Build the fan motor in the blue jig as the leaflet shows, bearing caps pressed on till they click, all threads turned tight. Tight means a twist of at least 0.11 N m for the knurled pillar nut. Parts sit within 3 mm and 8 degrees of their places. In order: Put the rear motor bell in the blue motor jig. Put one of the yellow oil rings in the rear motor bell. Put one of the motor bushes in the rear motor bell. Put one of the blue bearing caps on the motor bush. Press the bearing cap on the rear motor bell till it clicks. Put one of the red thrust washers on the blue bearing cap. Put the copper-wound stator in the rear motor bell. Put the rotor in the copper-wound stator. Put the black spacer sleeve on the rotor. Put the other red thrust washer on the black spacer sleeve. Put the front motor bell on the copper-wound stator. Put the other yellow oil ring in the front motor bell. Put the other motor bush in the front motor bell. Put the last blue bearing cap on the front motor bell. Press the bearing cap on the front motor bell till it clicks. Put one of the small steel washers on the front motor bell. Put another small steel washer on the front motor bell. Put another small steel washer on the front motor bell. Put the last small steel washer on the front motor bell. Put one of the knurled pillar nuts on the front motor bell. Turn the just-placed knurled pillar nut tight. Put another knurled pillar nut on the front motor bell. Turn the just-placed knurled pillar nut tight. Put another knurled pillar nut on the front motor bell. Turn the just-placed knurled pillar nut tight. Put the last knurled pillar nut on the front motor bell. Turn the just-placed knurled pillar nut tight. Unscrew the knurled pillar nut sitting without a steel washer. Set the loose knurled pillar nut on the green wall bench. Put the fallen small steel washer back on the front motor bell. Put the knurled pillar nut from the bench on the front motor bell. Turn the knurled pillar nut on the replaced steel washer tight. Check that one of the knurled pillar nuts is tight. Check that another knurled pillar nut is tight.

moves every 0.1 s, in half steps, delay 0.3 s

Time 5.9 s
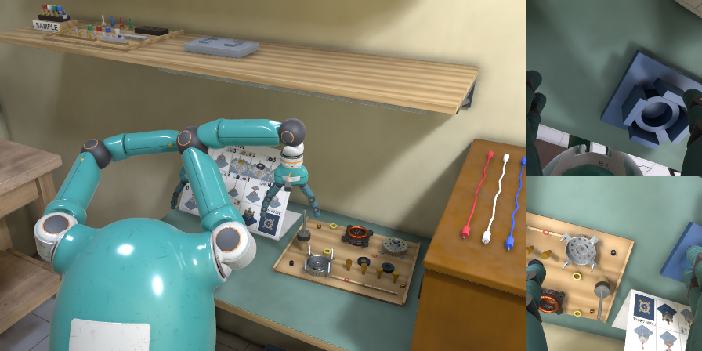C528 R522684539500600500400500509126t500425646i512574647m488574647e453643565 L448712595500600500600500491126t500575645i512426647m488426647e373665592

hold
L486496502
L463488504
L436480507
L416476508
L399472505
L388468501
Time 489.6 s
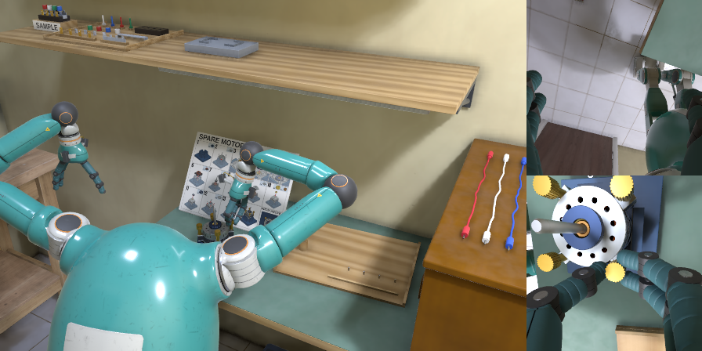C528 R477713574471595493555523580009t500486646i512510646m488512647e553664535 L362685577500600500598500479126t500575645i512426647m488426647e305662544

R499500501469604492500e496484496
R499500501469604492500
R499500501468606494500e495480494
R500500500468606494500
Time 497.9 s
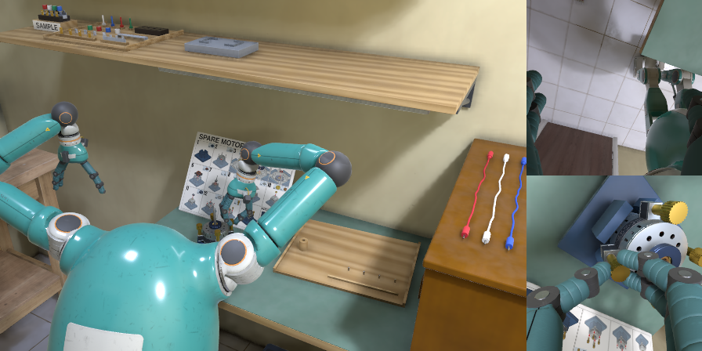C528 R478714574471596493409470470007t500489644i512511646m488514647e547645528 L362685577500600500598500479126t500575645i512426647m488426647e305663544

R497500503529400509500t500497500i500504500m500504500
R497500503531394508500t500497500i500506500m500505500e507518507
R496500501531394508500t500492500i500510500m500505500
R497500500532394509500i500507500
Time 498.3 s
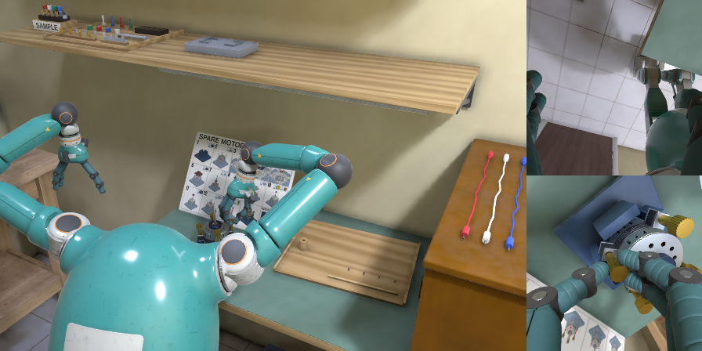C528 R477714575471595493431474433012t500486645i512512646m488516647e549648530 L362685577500600500598500479126t500575645i512426647m488426647e305663544

R500500500531396508500e507516505
R500500500531396508500
R497498500531396508500
R499500499531396508500
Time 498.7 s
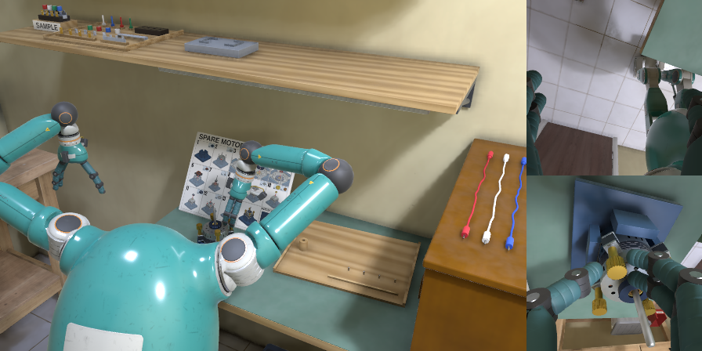C528 R477714575471595492511495401027t500478645i512521646m488521647e550652531 L362685577500600500598500479126t500575645i512426647m488426647e305663544

R499500499532396509500e504514504
R499500499532396509500
R499500499531396508500
R499502499531396508500
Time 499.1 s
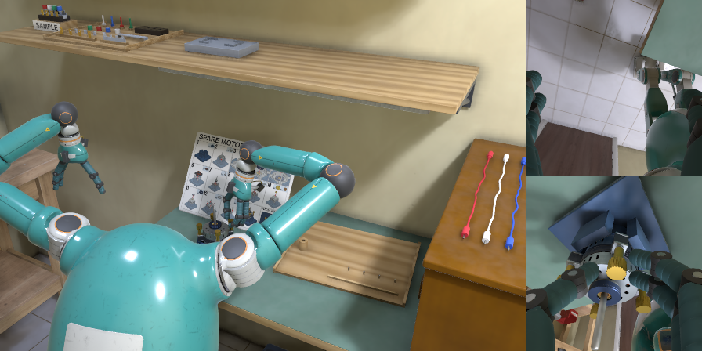C528 R476714575471595492577519438028t500477645i512522646m488521647e551656532 L362685577500600500598500479126t500575645i512426647m488426647e305663544

R499500499531394508500e504514504
R500500497531396508500t500503500i500496500m500495499
R500500497532396509500t500504501m500494500
R501502499531396508500i500496500e505518503
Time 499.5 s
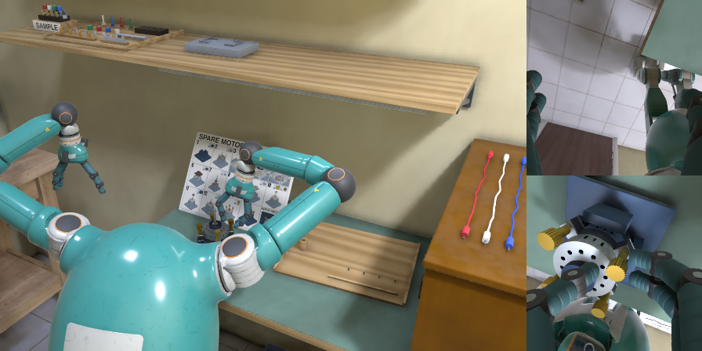C528 R476714574471595492594530515027t500477645i512522646m488522647e552660534 L362685577500600500598500479126t500575645i512426647m488426647e305663544

R501500499531396508500t500504500i500495500m500495500
R501500499531396508500t500505500m500495500
R501500499531396508500t500505500i500495500m500499500e504518504
R500500500529404509500t500505500i500495500
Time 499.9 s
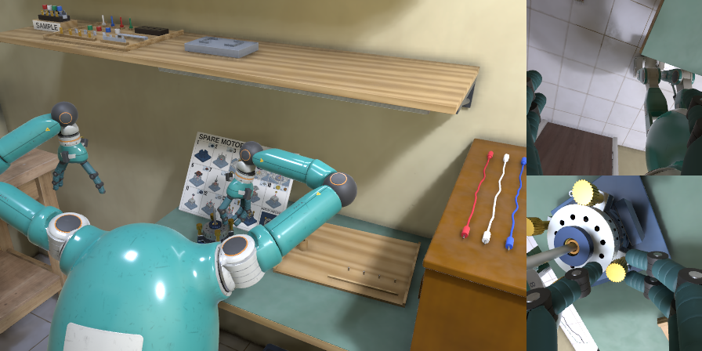C528 R476714574471595492560524576019t500481646i512518646m488516647e553664535 L362685577500600500598500479126t500575645i512426647m488426647e305663544

R500500500518440505500t500505500i500495500
R500502500504486502500t500500499i500495500
R500502500489540496500t500503498i500499499m500497499e497488497
R499500501475582493500t500507497i500497498m500493498
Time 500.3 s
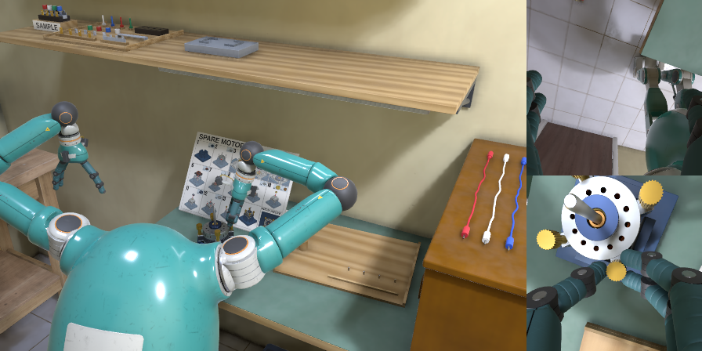C528 R477714574470595492493506600011t500486646i512512647m488515647e554668536 L362685577500600500598500479126t500575645i512426647m488426647e305663544

R499500501469602492500t500509497i500497498m500492497
R499500501469604492500i500496498e496476493
R500498500469604492500
R500498500468604494500i500497499
